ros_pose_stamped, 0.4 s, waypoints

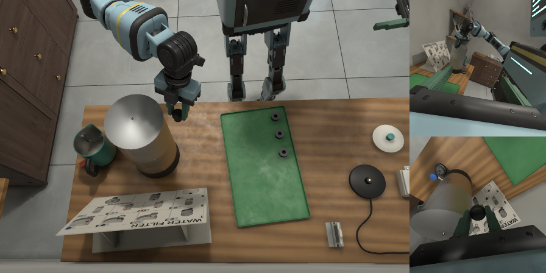R 473 -385 361, 26 -17 -95, 57 82 1, 32. L 324 182 469, -7 -99 -9, -99 6 12, 110. Base. Camera 869 -331 1148, -37 1 -93, 18 98 -6
right_pose: {position: {x: 0.4730, y: -0.3853, z: 0.3613}, orientation: {x: 0.297, y: 0.942, z: -0.040, w: 0.152}}
right_gripper: {position: 0.0324}
left_pose: {position: {x: 0.3242, y: 0.1816, z: 0.4689}, orientation: {x: 0.536, y: -0.507, z: 0.428, w: 0.522}}
left_gripper: {position: 0.1100}
base: {forward: 0.0000, left: 0.0000, turn_left: 0.000}

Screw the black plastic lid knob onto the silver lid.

right_pose: {position: {x: 0.4748, y: -0.4866, z: 0.3960}, orientation: {x: 0.244, y: 0.968, z: -0.019, w: 0.049}}
right_gripper: {position: 0.0004}
left_pose: {position: {x: 0.3239, y: 0.1811, z: 0.4693}, orientation: {x: 0.536, y: -0.508, z: 0.428, w: 0.521}}
base: {forward: -0.0001, left: 0.0000, turn_left: 0.000}
